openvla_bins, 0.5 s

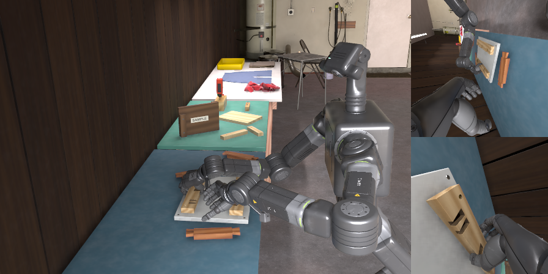R -50 233 1754, 12 57 81, -99 -3 16, 46, tips 14 16 124, 20 76 125, 4 77 125, -12 69 122, -27 72 109. L 11 228 1289, -69 59 41, -25 34 -91, 62, tips 15 -8 124, 21 -85 125, 4 -86 126, -12 -85 122, -28 -87 109. Base. Camera 842, -4 -94 -34

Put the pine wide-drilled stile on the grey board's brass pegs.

127 125 127 128 128 128 142 126 113 130 128 138 129 128 136 129 128 132 128 128 132 128 127 128 128 128 128 128 165 128 128 128 128 128 128 128 128 128 128 128 128 128 128 128 128 128 128
